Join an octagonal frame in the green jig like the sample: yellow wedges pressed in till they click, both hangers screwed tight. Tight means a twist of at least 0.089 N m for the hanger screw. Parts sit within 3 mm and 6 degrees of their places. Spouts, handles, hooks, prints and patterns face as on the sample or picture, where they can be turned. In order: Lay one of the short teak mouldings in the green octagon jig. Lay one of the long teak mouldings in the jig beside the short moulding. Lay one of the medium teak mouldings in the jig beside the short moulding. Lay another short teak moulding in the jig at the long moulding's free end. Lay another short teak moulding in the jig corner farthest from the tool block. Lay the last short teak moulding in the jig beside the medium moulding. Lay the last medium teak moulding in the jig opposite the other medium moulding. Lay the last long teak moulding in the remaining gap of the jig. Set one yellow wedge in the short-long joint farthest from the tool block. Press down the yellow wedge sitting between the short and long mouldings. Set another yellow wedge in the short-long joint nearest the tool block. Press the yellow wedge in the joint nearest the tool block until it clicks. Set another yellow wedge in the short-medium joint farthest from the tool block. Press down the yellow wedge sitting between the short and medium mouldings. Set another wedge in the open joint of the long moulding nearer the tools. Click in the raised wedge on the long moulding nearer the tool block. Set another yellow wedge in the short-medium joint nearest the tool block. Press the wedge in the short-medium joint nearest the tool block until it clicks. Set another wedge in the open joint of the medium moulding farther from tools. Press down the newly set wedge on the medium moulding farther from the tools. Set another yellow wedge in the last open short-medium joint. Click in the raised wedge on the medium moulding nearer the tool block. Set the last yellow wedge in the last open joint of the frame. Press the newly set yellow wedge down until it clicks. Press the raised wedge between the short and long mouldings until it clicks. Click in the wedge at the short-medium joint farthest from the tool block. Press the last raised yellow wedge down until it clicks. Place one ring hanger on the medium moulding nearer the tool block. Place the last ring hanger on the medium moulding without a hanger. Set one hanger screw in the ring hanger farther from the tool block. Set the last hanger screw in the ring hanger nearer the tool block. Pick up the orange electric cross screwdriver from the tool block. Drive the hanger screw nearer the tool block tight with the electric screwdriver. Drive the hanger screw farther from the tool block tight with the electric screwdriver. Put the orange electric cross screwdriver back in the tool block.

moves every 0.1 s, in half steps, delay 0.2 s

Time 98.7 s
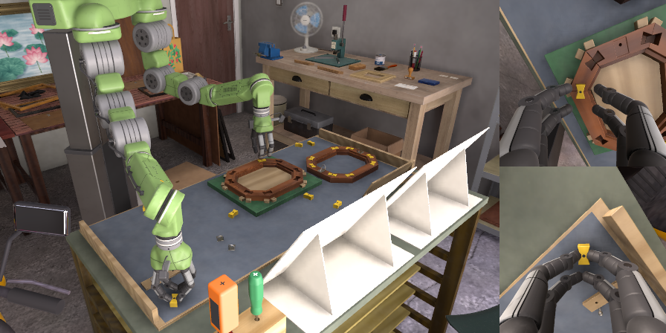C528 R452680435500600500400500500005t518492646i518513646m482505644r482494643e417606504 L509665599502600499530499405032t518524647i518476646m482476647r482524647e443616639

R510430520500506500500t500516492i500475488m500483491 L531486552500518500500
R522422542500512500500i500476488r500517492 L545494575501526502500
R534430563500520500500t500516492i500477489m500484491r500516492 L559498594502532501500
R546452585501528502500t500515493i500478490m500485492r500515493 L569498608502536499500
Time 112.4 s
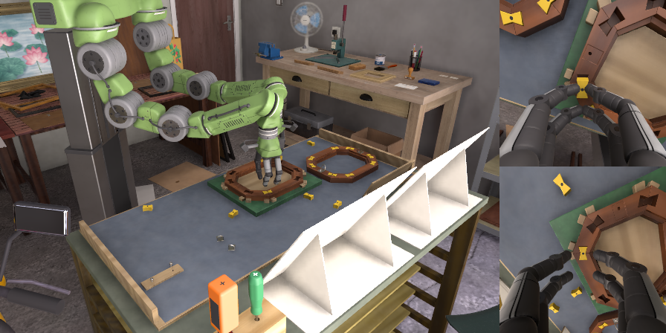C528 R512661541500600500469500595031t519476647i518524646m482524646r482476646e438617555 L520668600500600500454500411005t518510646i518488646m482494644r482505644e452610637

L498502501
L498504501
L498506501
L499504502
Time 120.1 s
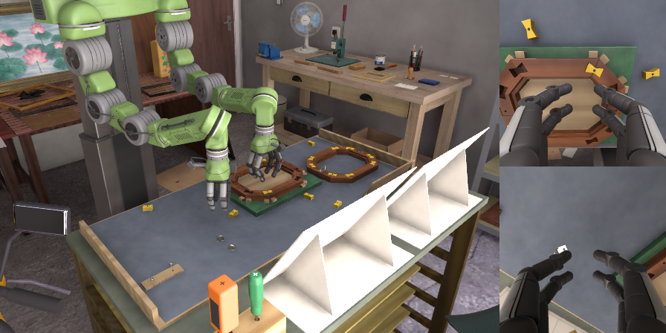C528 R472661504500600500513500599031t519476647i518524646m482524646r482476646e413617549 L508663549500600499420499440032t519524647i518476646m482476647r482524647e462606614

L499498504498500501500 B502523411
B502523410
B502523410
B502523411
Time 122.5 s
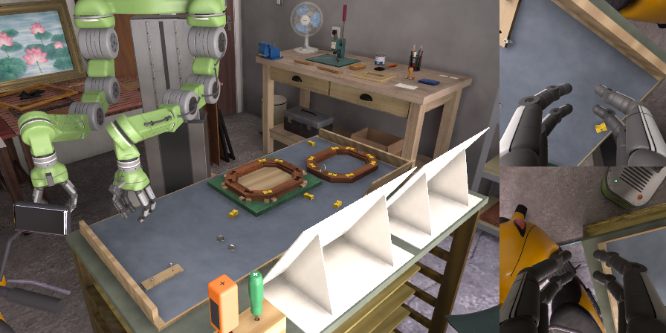C528 R358661500500600500589500545032t519476647i518524646m482524646r482476646e361617575 L415663496499600499406499533032t519524647i518476646m482476647r482524647e442606570

R565498540500464500500 L567492517500466500500
R589498552500450500500 L591498523500452500500
R606498560500442500500 L611498526502442499500
R617498565500436500500 L622500529502436501500
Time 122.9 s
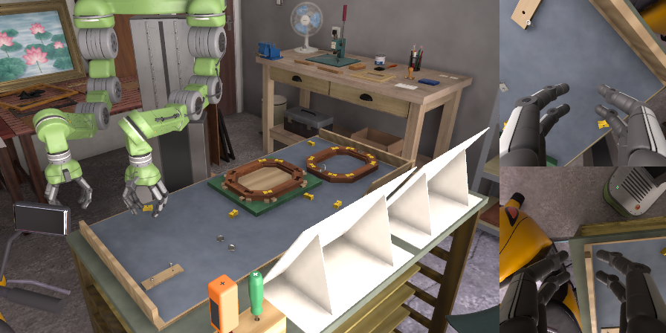C528 R368661506500600500578500562041t519471647i518529647m482528646r482471646e364618580 L425661498499600499401499514041t519529647i518472646m482472647r482528647e446607573

R620500569502432499500 L626498530502432499500
R619500569502432499500 L626500530502430499500
R616504568502434499500 L626498530502430499500
R604516561502440499500 L624500530502432499500
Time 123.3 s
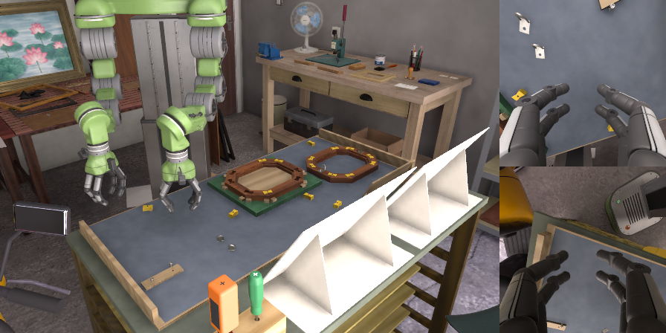C528 R392661519500600500542500591041t519471647i518529647m482529646r482471646e372620590 L450660504498600499405498469041t519529647i518472646m482471647r482528647e456612579

R591530552501448498500 L624500530501432498500
R569546539501460498500 L624500528501432498500
R547554529499472498500 L626498528502432499500
R523546516499486498500 L624498530502432499500
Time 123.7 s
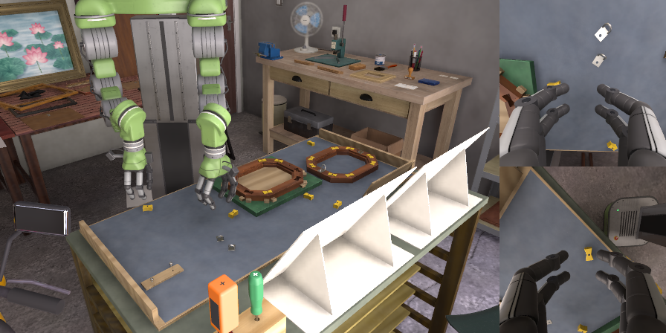C528 R412665530500600500503500600041t519471647i518529647m482529646r482471646e378621597 L476661509499600499431498428041t519529647i518472646m482471647r482528647e466615584

R508530508499494498500 L624498530501432498500
L624498530501432498500
L624496528501432498500
L624498530502430499500
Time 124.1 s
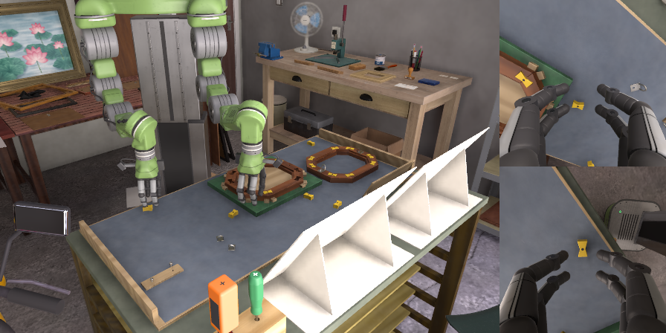C528 R417673533500600500493500600041t519471647i518529647m482529646r482471646e380626599 L502661515499600499473499404041t519529647i518472646m482471647r482528647e475616586

L624498530501430498500
L624498530499432498500
L622498531499434498500
L621500531499434498500
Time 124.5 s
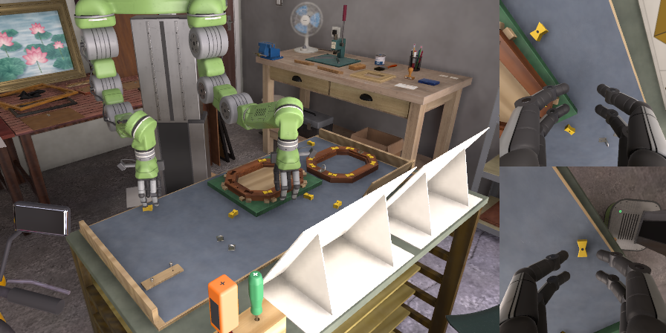C528 R417673533500600500493500600041t519471647i518529647m482529646r482471646e380626599 L528661520499600500522500403041t519529647i518472646m482471647r482528647e487615584

L618504528501434498500
L606516525501440498500
L589530521499450498500
L563546518499464498500
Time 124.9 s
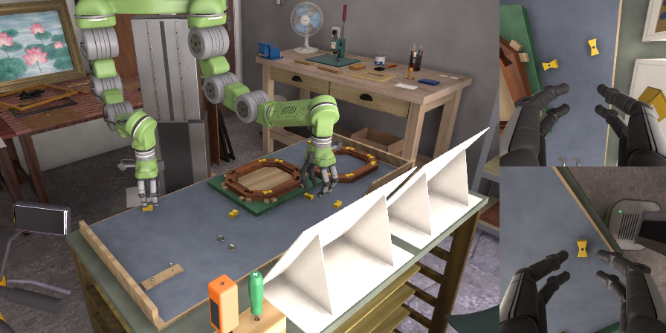C528 R417673533500600500493500600041t519471647i518529647m482529646r482471646e380627599 L553662526499600500564501423041t519529647i518472646m482471647r482528647e500613582

L542550511499476496500
R497500503 L521540507499488496500
L505524503
L498510501499500498500
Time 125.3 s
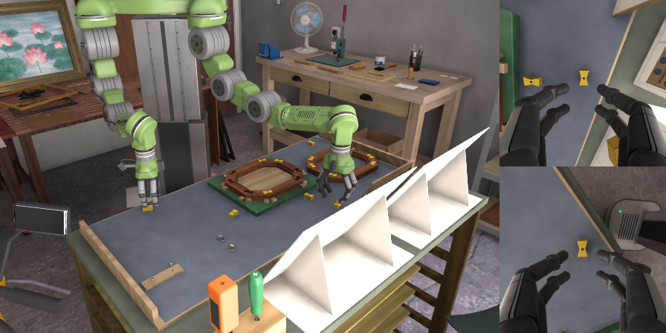C528 R417673533500600500493500600041t519471647i518529647m482529646r482471646e380627599 L566671529500600501581501441041t519529647i518472646m482471647r482529647e509612581

hold
hold
hold
hold
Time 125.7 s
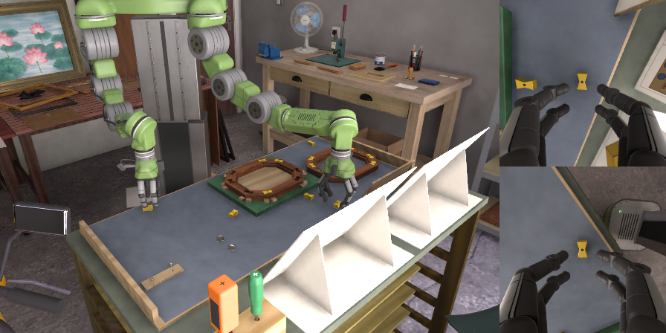C528 R417674533500600500493500600041t519471647i518529647m482529646r482471646e380627599 L566674529500600500581500442041t519529647i518472646m482471647r482528647e510613581

hold
R496498501 L494496502
R494498502
L494496502
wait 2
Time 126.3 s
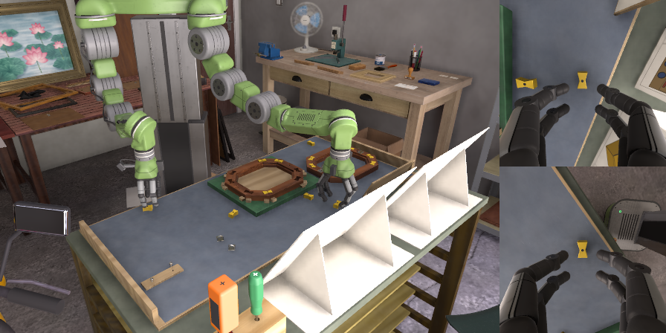C528 R417673533500600500493500600041t519471647i518529647m482529646r482471646e380627599 L566673529500600500581500441041t519529647i518472646m482471647r482528647e509614582

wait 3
L500508506t500495500i500505500m500505500r500494500
L502518508498498501500
L502520508t500495500m500505500
L502514506t500495500i500505500m500505500r500494500
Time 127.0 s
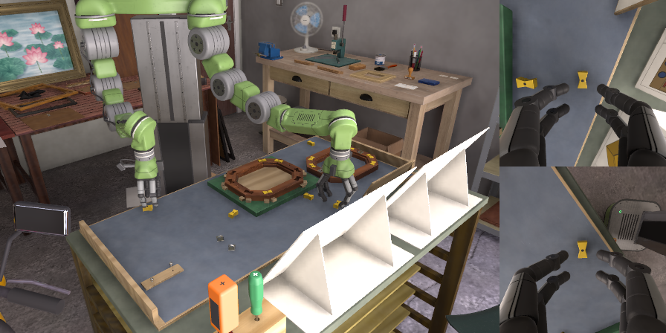C528 R417673533500600500493500600041t519471647i518529647m482529646r482471646e380627599 L566674529500600500581500441040t519528647i518472646m482472647r482528647e509614582

L499516504t500495500i500505500m500505500r500494500
L499516502t500495500m500505500r500494500
L499510502t500495500i500505500m500506500r500494500
Lt500495500i500505500m500506500r500494500
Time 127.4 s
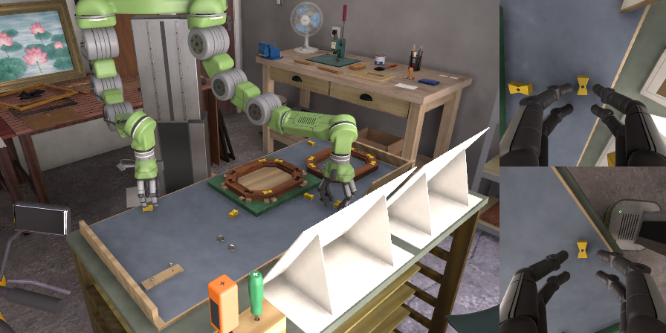C528 R417673533500600500493500600041t519471647i518529647m482529646r482471646e380627599 L567678530500600500582500442026t519521647i518478646m482478647r482520647e509615582

Lt500495500m500506500r500494500
Lt500495500i500505500m500506500r500494500
Lt500495500i500505500m500506500
Lt500496500i500505500
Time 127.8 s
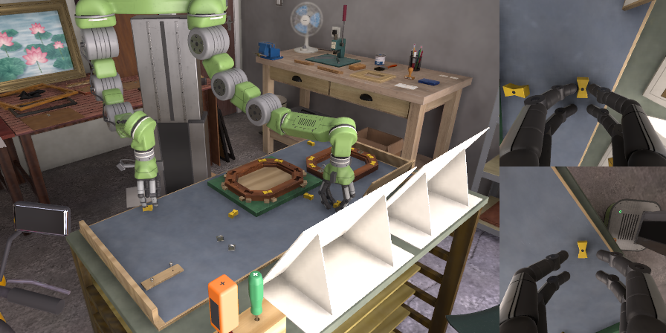C528 R417673533500600500493500600041t519471647i518529647m482529646r482471646e379627599 L567680530500600500582500442015t519515647i518484646m482485647r482514647e510616582

R498500501 Lt500499500i500501500m500502499r500498499
Lt500492496i500512495m500512494r500487494
Lt500485492i500521489m500521489r500478488
Li500521489m500519490
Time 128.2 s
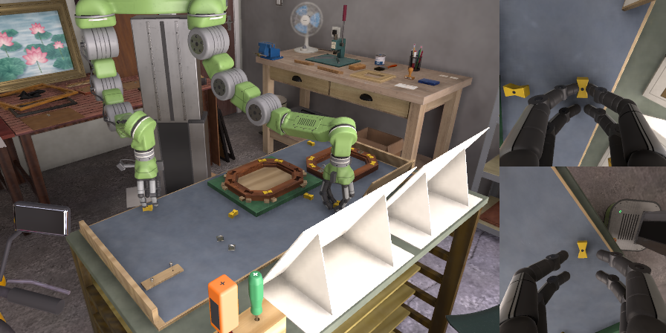C528 R417674533500600500493500600041t519471647i518529647m482529646r482471646e380627599 L567680530500600500582500442008t519511647i518487647m482490647r482510647e510616582

L499494502t500487494i500520490r500483491
L497484503t500486494i500521490m500518491r500482491
L495468504t500485493i500523489m500519490r500480490
L487444512
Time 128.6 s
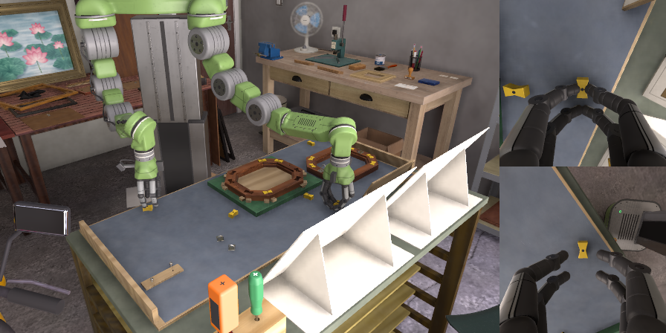C528 R417674533500600500493500600041t519471647i518529647m482529646r482471646e380627599 L567680530500600500582500442005t519509646i518488646m482494644r482505644e510616582

L476426525500498500500
L456428545500494500500t500486493i500521490m500518491r500482490
L438442563501492502500t500487494i500520491m500517492r500483491
L421466582502490501500t500488494i500519491m500516492r500484491
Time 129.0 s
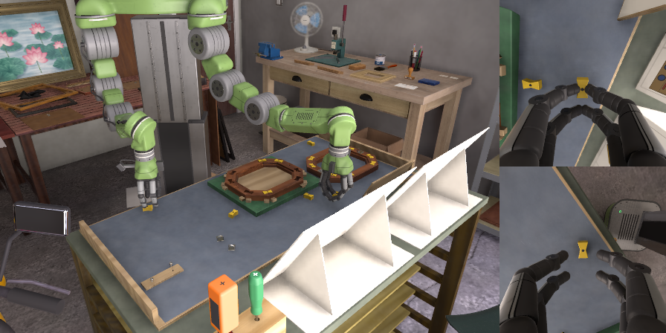C528 R417674533500600500493500600041t519471647i518529647m482529646r482471646e380627599 L565670532500600499582499443005t519509646i518489646m482494645r482504645e507615584

L413486590502490501500i500518492m500515493r500485492
L414498588502490501500t500489495
L424500579503490503500i500517492m500514493r500486493
L442506562503492503500
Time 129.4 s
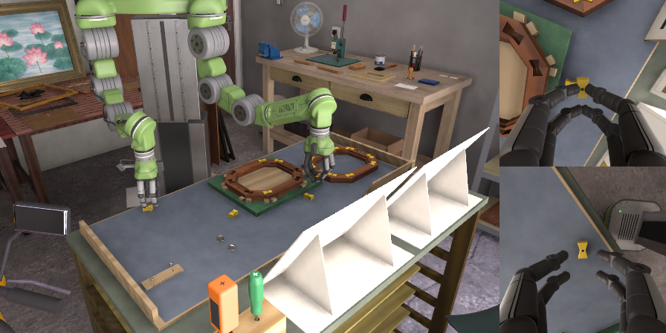C528 R417674533500600500493500600041t519471647i518529647m482529646r482471646e380627599 L551662546501600499585498448005t519510646i518488646m482494645r482504645e495621596

L458512543
Re500502500 L475518523502498501500e475496521
L489520511t500490495i500516493m500513493r500487493
hold
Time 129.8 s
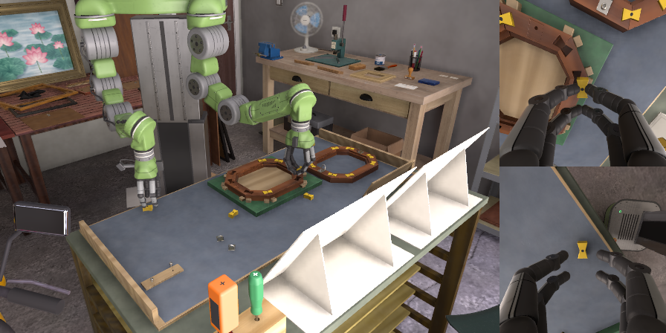C528 R417674533500600500493500600041t519471647i518529647m482529646r482471646e380627599 L538663559501600499588499452005t519510646i518488646m482494645r482504645e483625607

hold
Lt500489495i500517492m500514493r500486493
L497500503t500488495i500518492m500515493r500485492
Lt500487494i500519491m500516492r500484491
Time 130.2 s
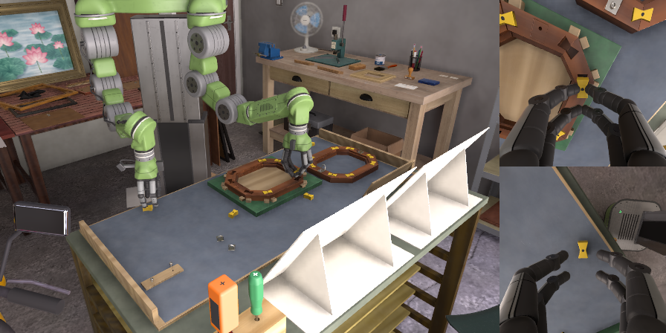C528 R417674533500600500493500600041t519471647i518529647m482529646r482471646e380627599 L537666560500600500588500453005t519510646i518488646m482494645r482505645e481624609

hold
Lt500488495i500518492r500485492
hold
Lm500515493
hold
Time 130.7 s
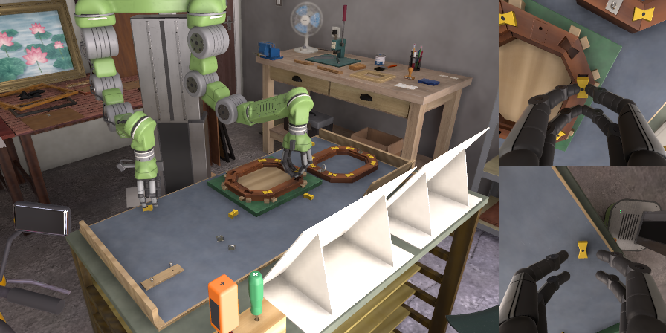C528 R417674533500600500493500600041t519471647i518529647m482529646r482471646e380627599 L537666560500600500588500453005t519510646i518488646m482494645r482504645e481625609

Lt500489495i500516493m500513494r500487494
Lt500490495i500515493r500488494
Li500515494m500512495
Lt500491496i500514494m500511495r500489495
hold
Lm500512494r500489494
hold
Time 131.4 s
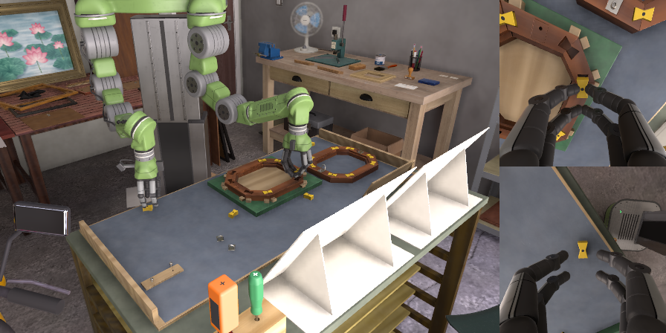C528 R417674533500600500493500600041t519471647i518529647m482529646r482471646e380627599 L537666560500600500588500453005t519510646i518488646m482493645r482505645e481625609

hold
L498510501
L498518501500498500500
L500518500
L500510500t500490495i500515493m500512494r500488494
L500504500
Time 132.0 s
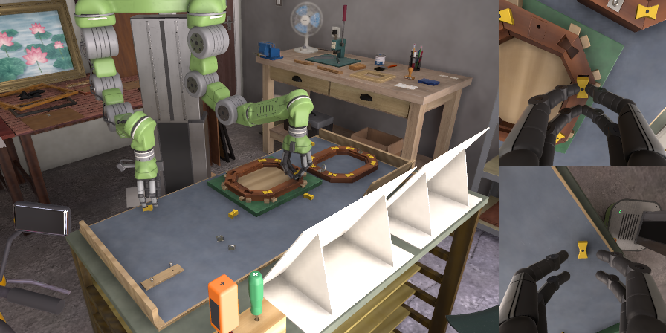C528 R417674533500600500493500600041t519471647i518529647m482529646r482471646e380627599 L537668560500600500588500453005t519510646i518488646m482494645r482505645e481626609

L499504502
L499504502i500516493m500513494r500487494
L497504503500498500500t500488495i500518492m500515493r500485493
L497504503r500485492
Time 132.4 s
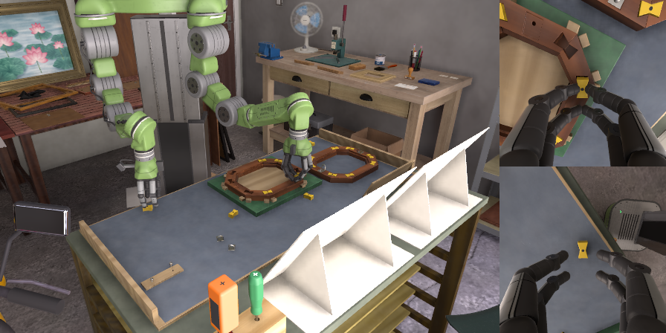C528 R417674533500600500493500600041t519471647i518529647m482529646r482471646e380627599 L537670560500600500589500454005t519510646i518488646m482494645r482505645e481627609

L499504502
hold
L499500502t500489495i500517492m500514493r500486493
Lt500490496i500516493m500513494r500487494
